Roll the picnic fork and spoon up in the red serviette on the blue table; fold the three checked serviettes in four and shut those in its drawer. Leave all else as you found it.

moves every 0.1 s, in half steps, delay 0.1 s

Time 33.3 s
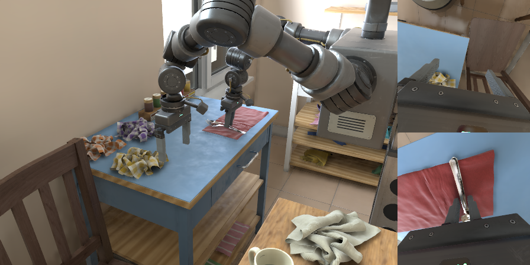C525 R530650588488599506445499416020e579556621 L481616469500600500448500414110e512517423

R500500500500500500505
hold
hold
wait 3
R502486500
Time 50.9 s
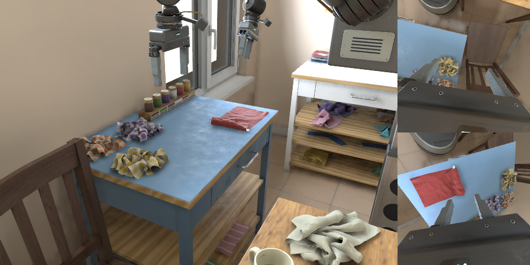C525 R546582612479591463450458424050e619501652 L481563469500600500448500414110e512463423

hold
R497500494498498502500
R489504483497492507500
R482508472494486513500
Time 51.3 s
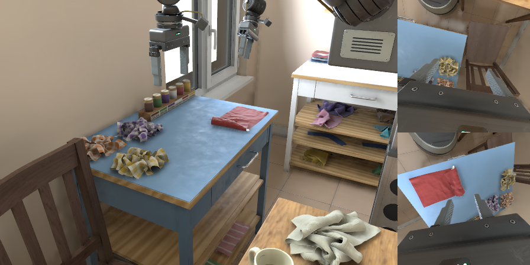C525 R546582611479590462452457424050e619501652 L481563469500600500448500414110e512463423

R472510462493482519500
R466510451492478526500e491538497
R460510439489474532500e494552499
R453508430488472538500e491560497
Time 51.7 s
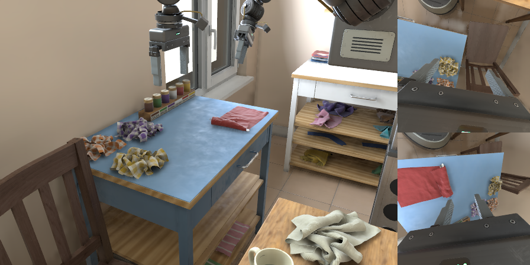C525 R541584603473585455468448421050e617506652 L481562469500600500448500414110e512463423

R450504423487470545500e491566495
R445498419486470551500e491570491
R445490417487474557500e498578490
R443480422488480565500e504584487
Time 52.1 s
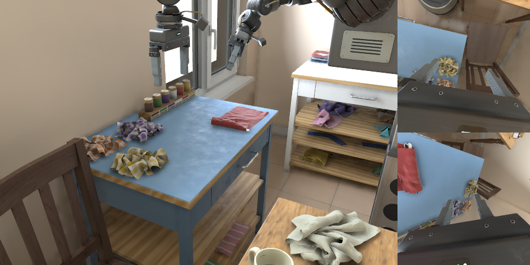C525 R528584585458566438509435424050e615520651 L481562469500600500448500414110e512463423

R445476430488484569500e507594483
R444466442491492574500e511598478
R447462460494504576500e518600475
R453460481495514574500e526602470
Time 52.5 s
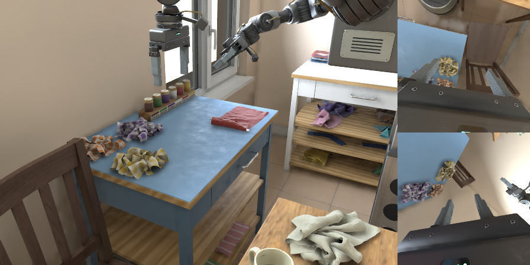C525 R516579571438534430548446431050e615539647 L481563469500600500448500414110e512463423

R460462502499524571500e530606461
R468476517500534565500e535608452
R477496522498540553500e536608442
R488522516496540539500e533610428
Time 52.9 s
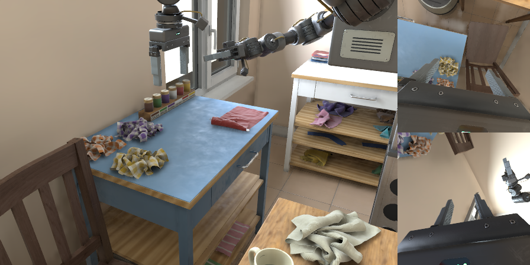C525 R508572572417498444554472421050e621560639 L481562469500600500448500414110e512463423

R498544512494542529500e535608416
R508560513493544523500e538602407
R521572517495548517500e545594400
R534580523497550509500e551584399
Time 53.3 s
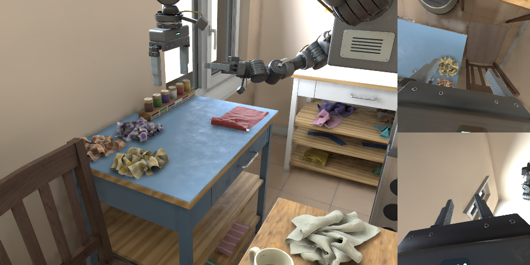C525 R508582575406479472533478408050e628582622 L481563469500600500448500414110e512463423

R544586526500550502500e557574396
R555592528504550497500e557562398
R565592526505550493500e555550400
R572592521506548487500e556540404
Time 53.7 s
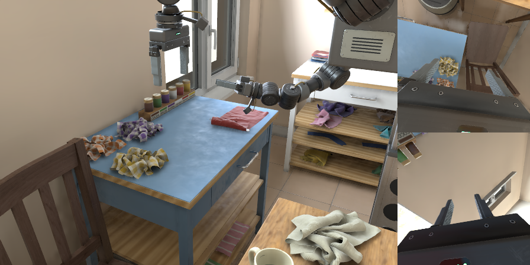C525 R518601581403478507498480402050e640598601 L481562469500600500448500414110e512463423

R578590518507544483500e555532409
R581582514507540483500
R580574510507536481500
R574566507507532481500
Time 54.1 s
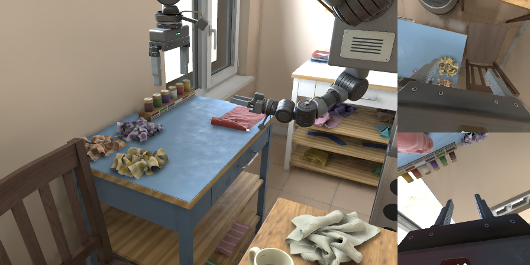C525 R535620584407489536465488407050e652604583 L481562469500600500448500414110e512463423

R565554504507526483500e534506442
R557544499506520485500e531504449
R545532501504516487500
R530520499503510491500
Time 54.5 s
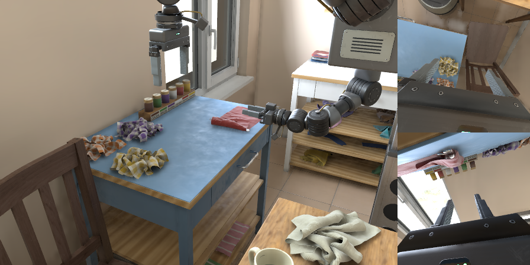C525 R548631585414498551449498414050e659606571 L481563469500600500448500414110e512463423

R516510502501506496500
R506504501
hold
hold
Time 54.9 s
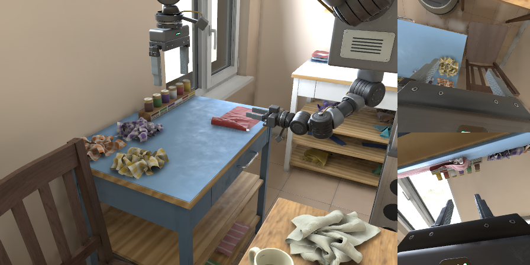C525 R552633585416500555445500416050e661606568 L481562469500600500448500414110e512463423

R485516506504496497504
R472532514507494495500
R464540518509494495500
R466542515507494493500
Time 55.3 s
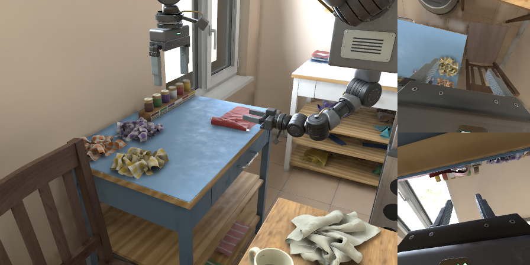C525 R548637587415500552448505415054e658606569 L481562469500600500448500414110e512463423

R479536509505496495500
R494532503502498498500
R500530500
R500526502
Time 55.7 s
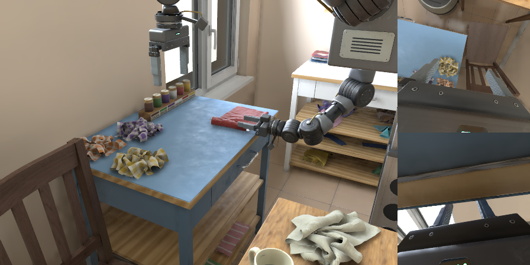C525 R544645589413500550450508414054e651606568 L481563469500600500448500414110e512463423

R500516500
L500500500
R500502500
hold
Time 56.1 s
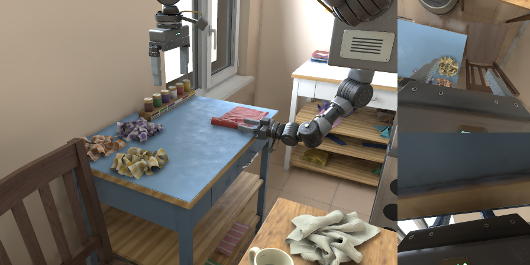C525 R544648589413500550450508414054e649606566 L481563469500600500448500414110e512463423

hold
hold
R500502502
R500504502
R500506500
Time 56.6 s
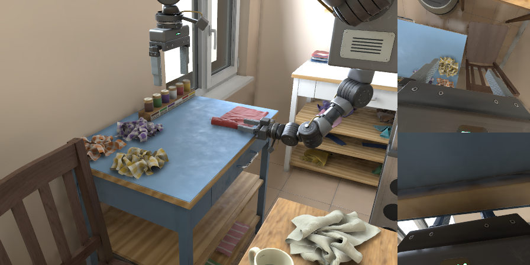C525 R544648589413500550450508414054e649606566 L481562469500600500448500414110e512463423

R500506500
R500504500
R500504500
R500506500
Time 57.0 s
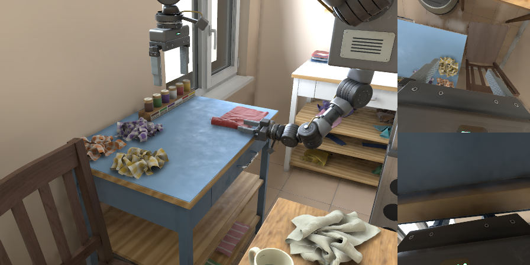C525 R544649589413500550450508414054e648606566 L481562469500600500448500414110e512463423

R500506500
R500506500
R500506500
R500500500
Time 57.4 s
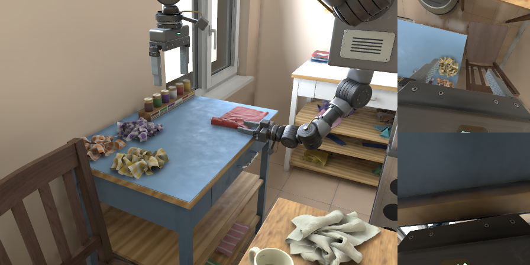C525 R544650589413500550450508414054e647606565 L481562469500600500448500414110e512463423

hold
hold
hold
hold
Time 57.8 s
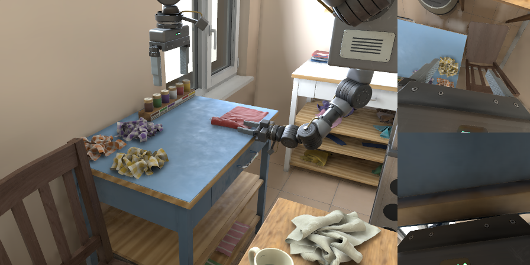C525 R544650589413500550450508414054e647606565 L481563469500600500448500414110e512463423

hold
R500500500502500500494
R500500502502500500488
hold
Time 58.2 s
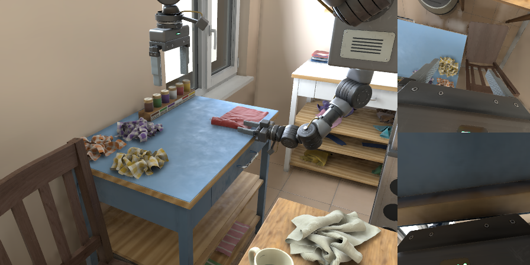C525 R544650589413500550450509414051e647606565 L481562469500600500448500414110e512463423

R500500502500500500493
hold
R502500500500500502494
hold
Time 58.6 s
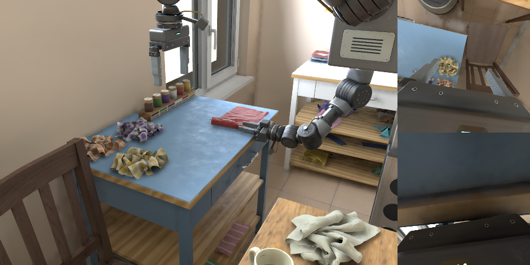C525 R544650589413500550450509414031e647606565 L481562469500600500448500414110e512463423

R500500500500500500494
R500502502
R500500502500500500494
hold
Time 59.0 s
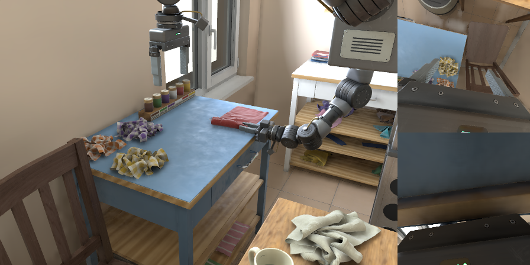C525 R544650589413500550450509414024e647606565 L481562469500600500448500414110e512463423

R500500502502500500491
R500502500502500500491
R502502500500500500494
R502502500498500500495
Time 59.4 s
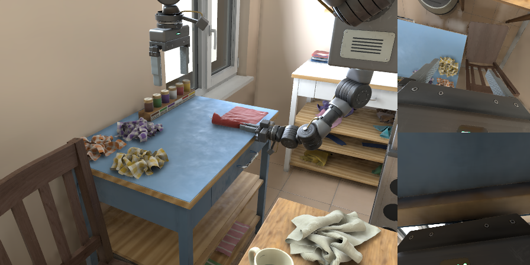C525 R544650589414499550450510414009e647606565 L481562469500600500448500414110e512463423

hold
hold
hold
hold
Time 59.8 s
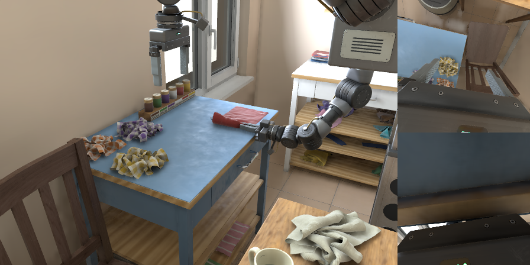C525 R544650589414499550450509414008e647606565 L481562469500600500448500414110e512463423

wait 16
R500504502498500500500
R502502502487502506500
R505500503474504512500
R505498505468504515500
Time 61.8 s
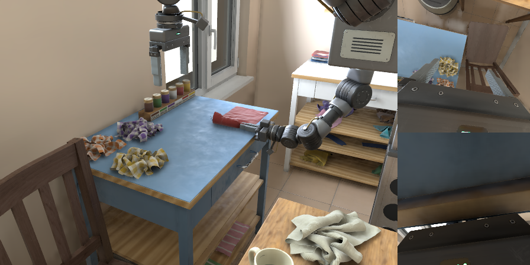C525 R544650589414499551449502414008e647606564 L481562469500600500448500414110e512463423

R505496503466502517500
R505494503467500519500
R505494503469500519500
R505494503469500519500
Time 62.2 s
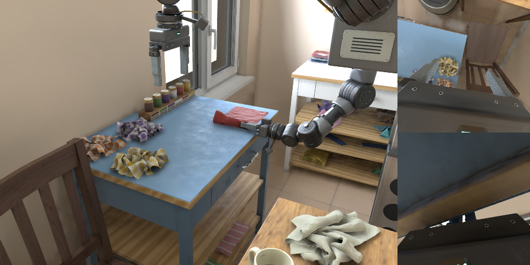C525 R545649590415501552449474418007e650606563 L481562469500600500448500414110e512463423

R505492503469500519500
R503492504469500519500
R503494504469500521500
R505496503469500521500
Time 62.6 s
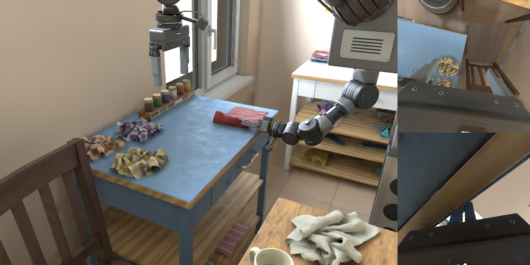C525 R546648591415501552454452425007e653606563 L481562469500600500448500414110e512463423

R505498505469500519500
R503500504469500519500
R503500504469500519500
R503498504469500519500
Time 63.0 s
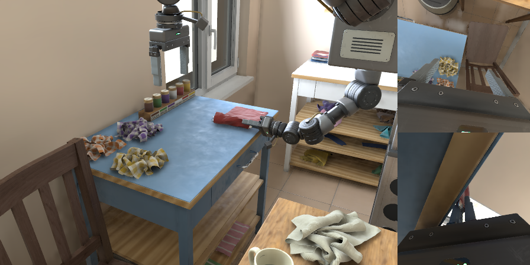C525 R547647592415501552463430440007e655606562 L481562469500600500448500414110e512463423

R503498506471500519500
R503500504471500519500
R503500504469500519500
R505500505469500519500
